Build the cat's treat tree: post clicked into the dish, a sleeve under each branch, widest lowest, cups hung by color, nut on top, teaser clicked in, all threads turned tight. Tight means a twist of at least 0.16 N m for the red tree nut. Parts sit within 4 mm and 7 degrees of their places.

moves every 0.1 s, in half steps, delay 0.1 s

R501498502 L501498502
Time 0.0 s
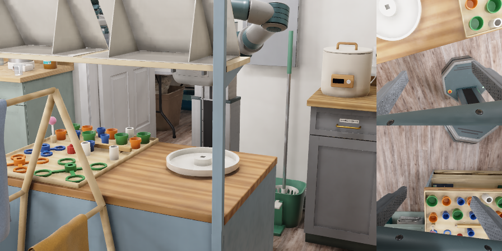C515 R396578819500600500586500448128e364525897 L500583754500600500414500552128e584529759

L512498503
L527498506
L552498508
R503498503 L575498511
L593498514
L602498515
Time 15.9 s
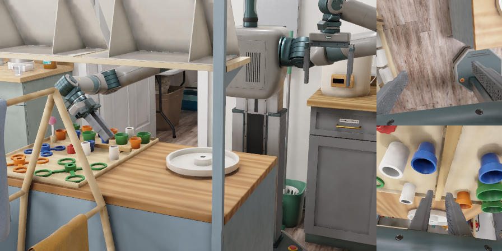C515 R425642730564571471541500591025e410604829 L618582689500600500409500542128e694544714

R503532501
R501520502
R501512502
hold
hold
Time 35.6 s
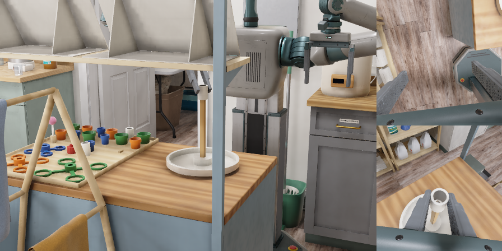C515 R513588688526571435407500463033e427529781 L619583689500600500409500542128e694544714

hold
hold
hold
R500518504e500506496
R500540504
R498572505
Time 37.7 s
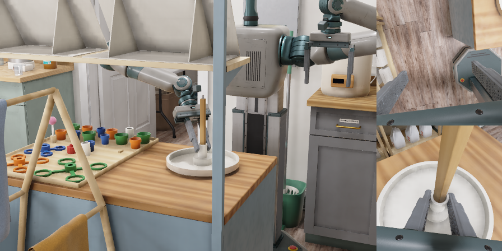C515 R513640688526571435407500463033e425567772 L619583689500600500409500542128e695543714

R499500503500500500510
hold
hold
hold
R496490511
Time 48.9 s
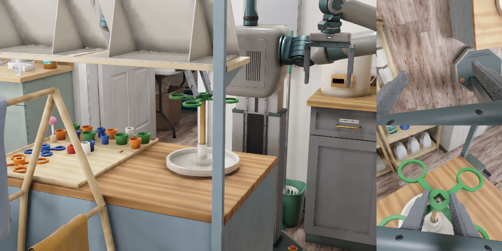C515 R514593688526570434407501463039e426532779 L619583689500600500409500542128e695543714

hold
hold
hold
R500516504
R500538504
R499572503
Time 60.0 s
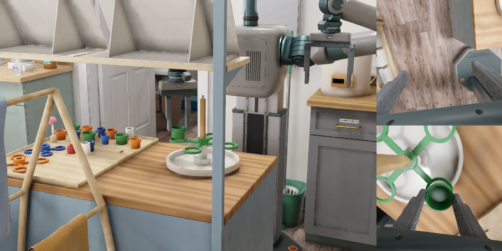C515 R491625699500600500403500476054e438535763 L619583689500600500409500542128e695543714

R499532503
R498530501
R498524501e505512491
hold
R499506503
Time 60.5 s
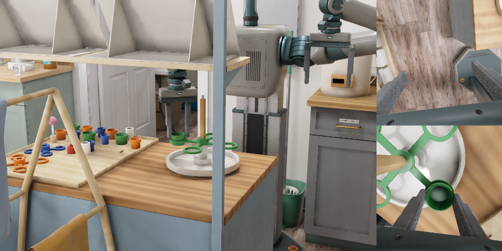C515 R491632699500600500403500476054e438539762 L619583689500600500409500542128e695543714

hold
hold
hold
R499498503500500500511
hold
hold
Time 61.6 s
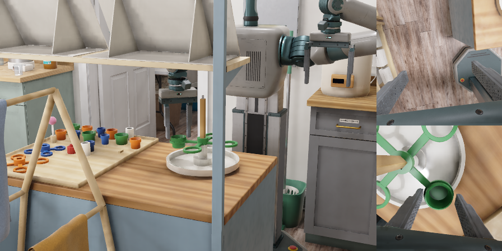C515 R491631699500600500403500476065e439538762 L619583689500600500409500542128e695543714

R444448557
R422466577
R405486592e426496595
R396506597e423508603
R397518599e428514605
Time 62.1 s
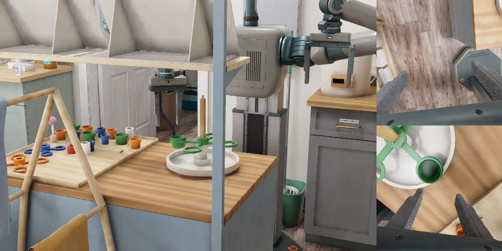C515 R477622712500600499403500476065e425534781 L619582689500600500409500542128e695543714

R399528598e431524608
R401534598e437530610
R399538598e442536612
R399540598e447540614
R399542598e454542616
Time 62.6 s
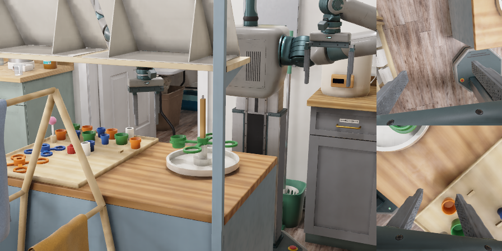C515 R456629732500600499403500476065e411540805 L619583689500600500409500542128e695543714

R402542595e461540617
R405542593
R416536582
R435528565
R456518545
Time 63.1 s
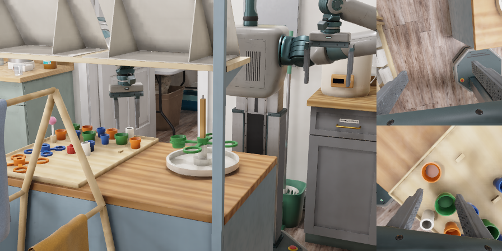C515 R436637750500600499403500476065e405548829 L618582689500600500409500542128e695544714

R478508525
R491502510
hold
hold
hold
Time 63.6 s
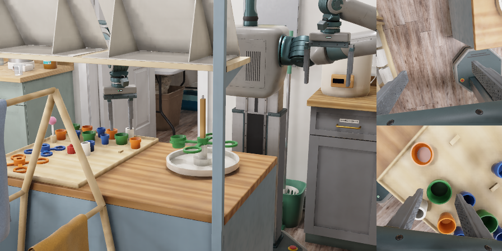C515 R432639755500600500403500476065e404550832 L618582689500600500409500542128e695543714

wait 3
R502498499
hold
R503498501
hold
hold
R501516502500498500500
R501534502
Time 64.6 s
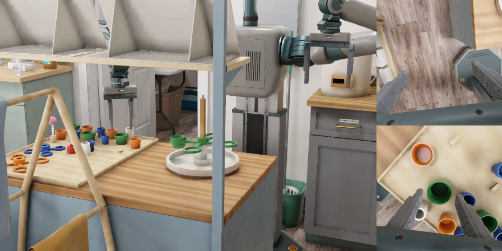C515 R433639754500600500403500476065e404550832 L618582689500600500409500542128e695543714

R501544502
R501540502
R501526502
R501512502
hold
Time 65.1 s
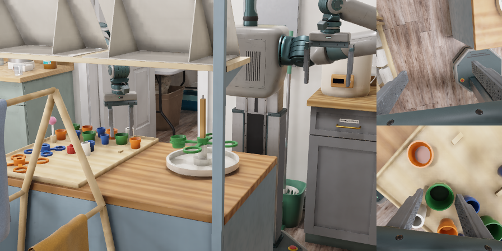C515 R433647754500600500403500475065e404553830 L618582689500600500409500542128e695543714

R501498502500500500460
R501498502500500500460
R501498502500500500460
R501498502500500500490
R501498502500500500490
R501498502500500500490
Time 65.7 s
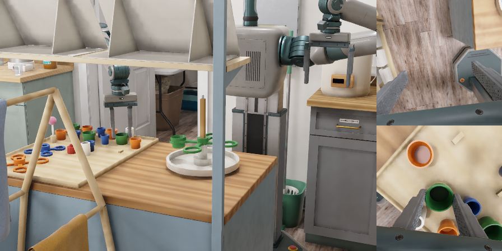C515 R433647754500600500403500475054e404553830 L618582689500600500409500542128e695543714

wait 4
R501480502e502484499
R503458501e503478501
R516428497500504500500
R534410492500508500500
R566412482500516500500
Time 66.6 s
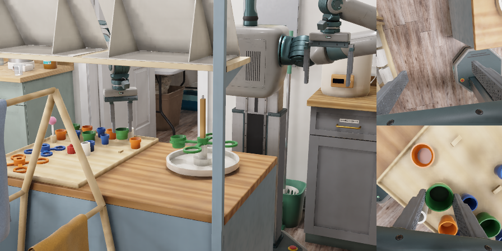C515 R435638754500600500403500477054e405548831 L618582689500600500409500542128e695543714

R594422470500522500500e517448434
R613436464502526499500e525442411
R621442458502528499500e532440397
R625448457500530500500e538444392
R626454454500532500500e546446386
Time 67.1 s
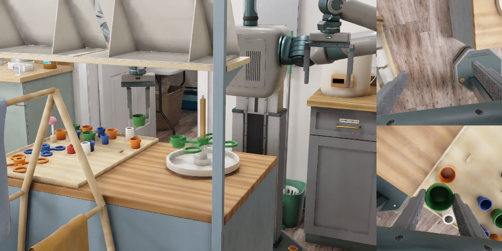C515 R454625747500600500400500493054e408539818 L618583689500600500409500542128e695543714

R627460451499532498500e556450382
R627464445499532498500e562450382
R625468441499532498500e571454382
R624472440499532498500e578458383
R623476438499534498500e586464386
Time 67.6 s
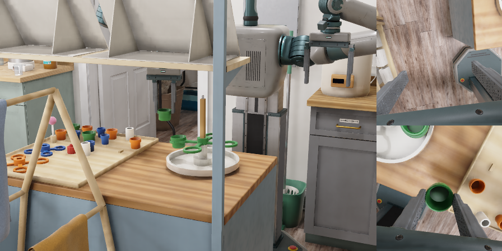C515 R482617734500600501402499519054e423526789 L619583689500600500409500542128e695543714

R622478434499534498500e591468389
R622482430499534498500e597474392
R619486427499532498500
R614492420497532499500
R608494412497534499500
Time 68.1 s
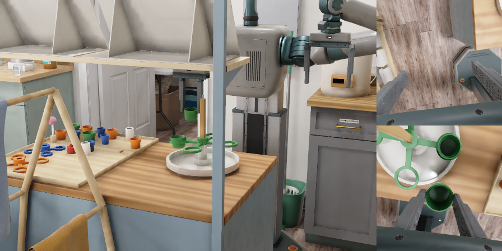C515 R505614720500600501408499540054e438521771 L619583689500600500409500542128e695543714

R600500404497534499500
R593506398497532499500
R584512392497532499500
R576516389498530501500
R565522389498528501500
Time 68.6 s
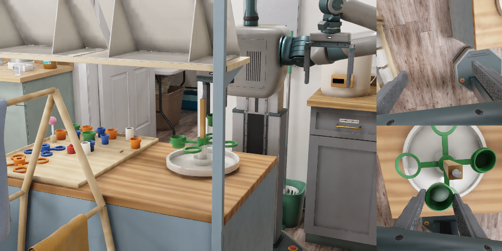C515 R527615696500600501422499562054e464524749 L619583689500600500409500542128e694543714

R555526395498526501500
R538528422497518499500
R522528451497512499500
R508524477
R499518494
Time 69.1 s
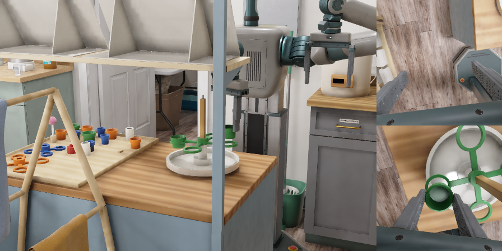C515 R535621681500600501430499572054e478531741 L619583689500600500409500542128e694543714

R498514501
R499510503498500501500
R499506503
hold
hold
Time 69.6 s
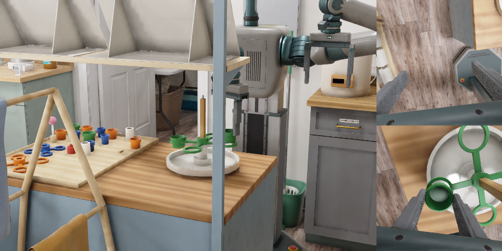C515 R535623680500600500430500572054e478533740 L619583689500600500409500542128e694543714

hold
hold
R499498503
R497498503
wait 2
R497508503
R495518504e505508496
R498532505
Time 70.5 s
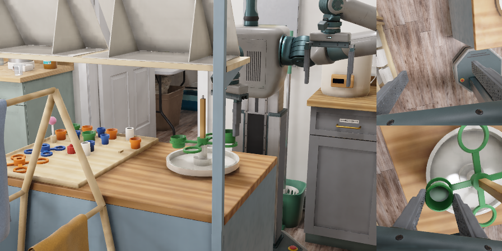C515 R535624680500600500430500572054e478533740 L619583689500600500409500542128e694543714

R498540505
R500540504
R500534504
R500520504
hold
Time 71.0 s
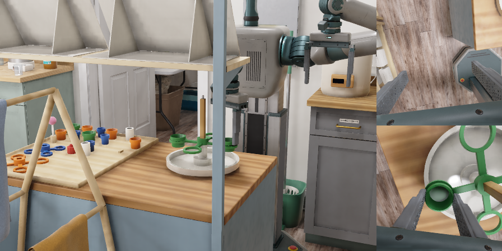C515 R534632681500600500430500572054e478536739 L619583689500600500409500542128e694543714

hold
hold
R499498503500500500511
hold
hold
hold
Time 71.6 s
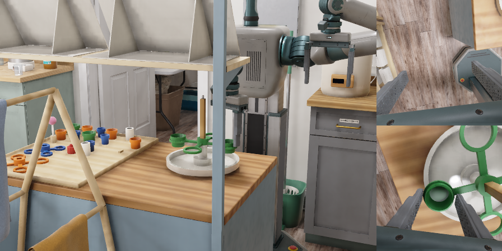C515 R534633681500600500430500572065e478537739 L619583689500600500409500542128e694543714

R499494503
R499478503
R498458505
R493438518
R486432539499502498500
R471450574
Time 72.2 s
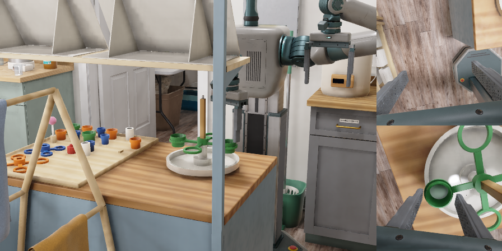C515 R534626682500600500430500572065e476531741 L619583689500600500409500542128e694543714

R457476602500504500500
R444498622500506500500
R434508629502506499500
R422512626502506499500
R410514620502506499500
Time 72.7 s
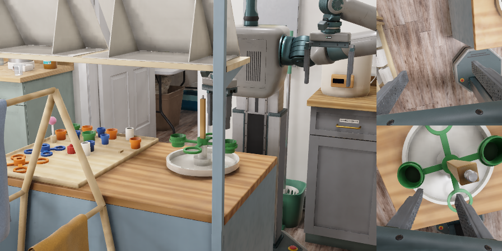C515 R524622703500600499433501574065e459522753 L619583689500600500409500542128e694543714

R399516609502508499500e404486576
R388518599503508501500
R378518586503508501500
R371518574503506501500
R367516564502506499500
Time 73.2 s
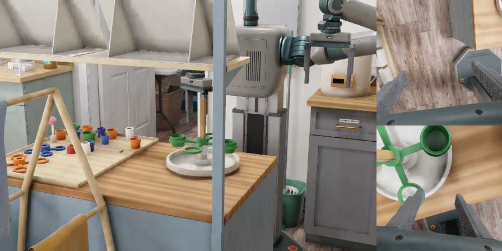C515 R502626724500600499437501577065e438521771 L619583689500600500409500542128e695543714

R363516557502506499500e408524603
R363516555500506500500e414530607
R362516553501508502500e411550613
R362518553501508502500e417560615
R361518552501508502500e421574619
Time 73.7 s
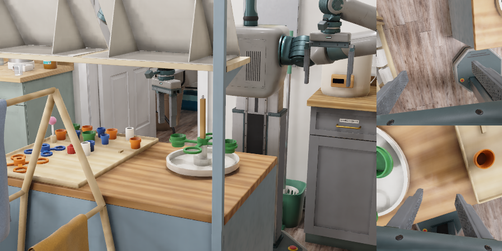C515 R474629735501600499440501580065e418529795 L619583689500600500409500542128e695543714

R361518552501508502500e432574619
R361516552e444566618
R361516552501506502500
R361516552501508502500e465558611
R361516552501508502500e473558603
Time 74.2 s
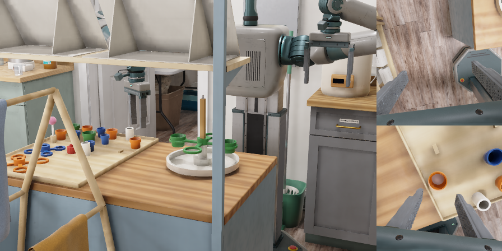C515 R445633745501600500444501583065e407543821 L618582689500600500409500542128e695543714

R361518552501508502500e480550596
R361516552501506502500e487538586
R361516552501506502500e492532578
R365516550501506502500e496528565
R373516549501508502500e498524555
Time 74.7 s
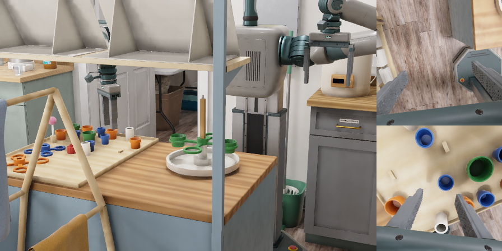C515 R419637754501600500448500586065e404550837 L618582689500600500409500542128e695543714

R394512542e500518539
R421508530e500510526
R453504518499502503500
hold
hold
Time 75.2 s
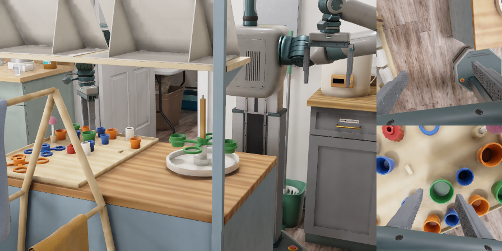C515 R398639762501600500451500587065e404554845 L618582689500600500409500542128e695543714

hold
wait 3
R502498499
R504498498
hold
R503498501
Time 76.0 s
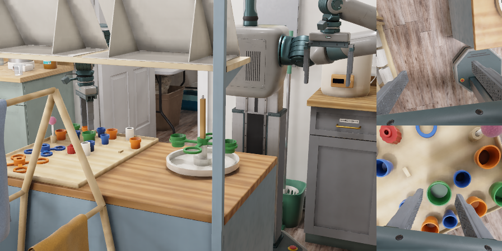C515 R398640762500600500452500588065e404554846 L618582689500600500409500542128e695543714

hold
hold
R502514506
R505530507
R505542507e498522494
R503538503e498522494
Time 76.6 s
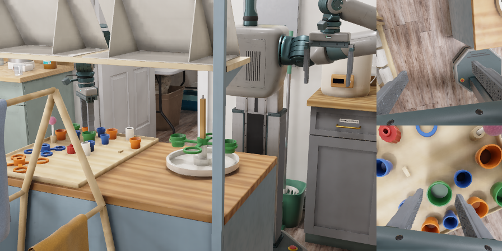C515 R398643763500600500452500587065e404556845 L618582689500600500409500542128e695543714

R502526504
R501512502
hold
R503498501500500500460
R503498501500500500460
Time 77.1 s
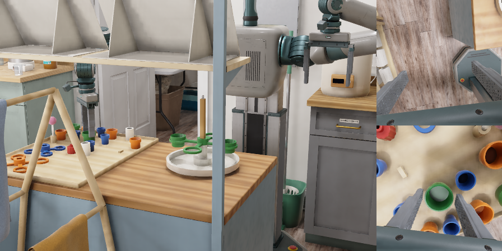C515 R398647763500600500452500588064e404558845 L618582689500600500409500542128e695543714

R501498502500500500460
R501498502500500500490
R501498502500500500490
R501498502500500500490
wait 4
R501478502
R504456500
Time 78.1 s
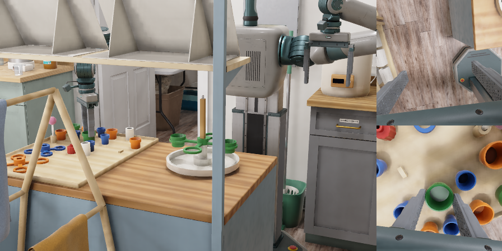C515 R398647763500600500452500588055e404558845 L618582689500600500409500542128e695543714

R517428495
R536412489500496500500
R566412476500492500500
R593424464502488499500
R614438455502486499500e502460440
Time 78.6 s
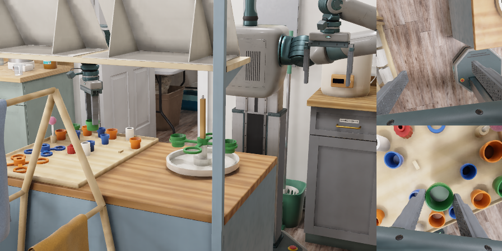C515 R407631759500600500449500586055e404554844 L618582689500600500409500542128e695543714

R623450453502486499500e505456430
R629460451499484498500e508458422
R632468452499484498500e511460415
R633474451499484498500
R633480449499484498500
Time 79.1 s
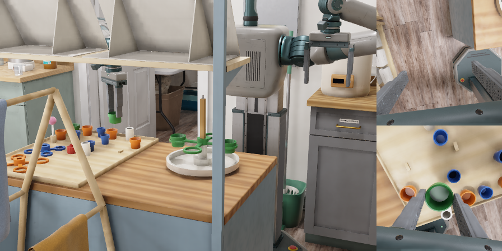C515 R430623749500600500440500580055e405547832 L618582689500600500409500542128e694543714

R633486449499484498500
R633490449499484498500e531468386
R633490449499484498500
R633492451499484498500
R633492451499484498500
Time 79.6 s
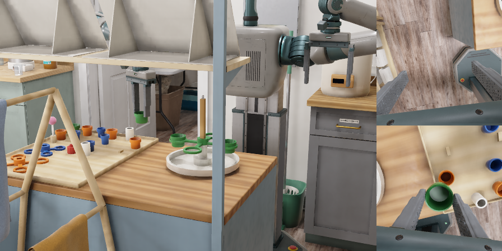C515 R458621738500600500432500573055e410539810 L618582689500600500409500542128e695543714

R633494451499484498500e560476378
R633494449499484498500e567476379
R633492449499484498500e575478380
R633492449499484498500e581484384
R633492449499484498500e587486388
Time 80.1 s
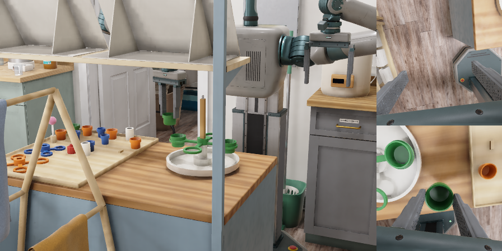C515 R488619726500600501423500564055e425533780 L619582689500600500409500542128e695543714

R633494449499484498500
R631494450499484498500
R626496454499484498500
R614498457497486499500
R587506469497490499500
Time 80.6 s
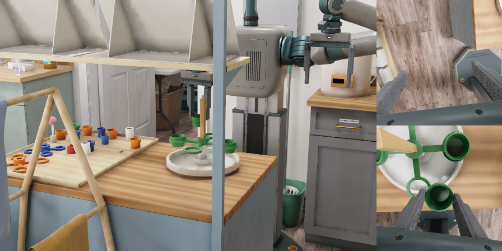C515 R512619716500600501417500555055e441531763 L619583689500600500409500542128e695543714

R557514480
R527518493
R510516498500498500500
R503512501
R501510502
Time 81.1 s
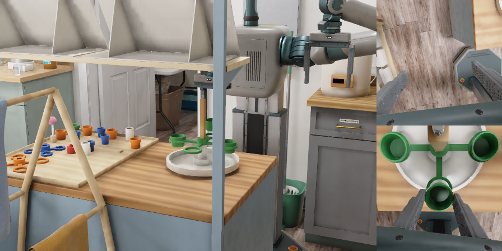C515 R522622712500600501415500552055e451534754 L618582689500600500409500542128e694543714

hold
hold
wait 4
R497500503
R496500506
hold
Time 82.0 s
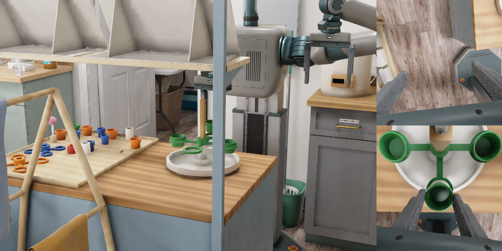C515 R522623712500600501414500552055e451534753 L619583689500600500409500542128e694543714

R497498503
hold
hold
R501506502
R501514502497500499500
R501522502
